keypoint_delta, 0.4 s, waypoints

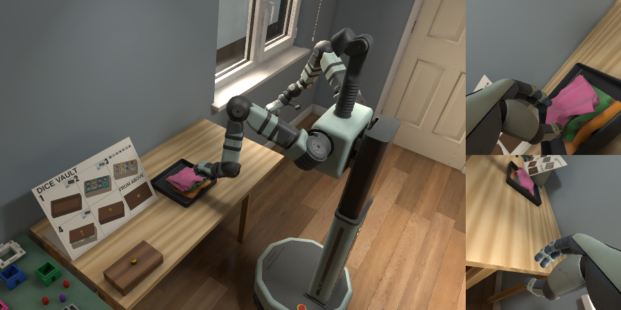R 272 1068 1665, -15 99 -7, -93 -16 -32, 27, tips 13 20 104, 20 59 105, 5 59 105, -8 34 55. L -52 1084 1221, -30 93 20, 76 36 -54, 27, tips 13 -19 105, 20 -59 105, 5 -59 105, -9 -34 55. Base. Camera 1194, 5 62 79, 100 -8 0

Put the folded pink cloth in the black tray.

R500500500504501502496499499t500500500i500500500m500500500r500500499 L521436479529502479532518477t500500500i500500500m500501500r500500500
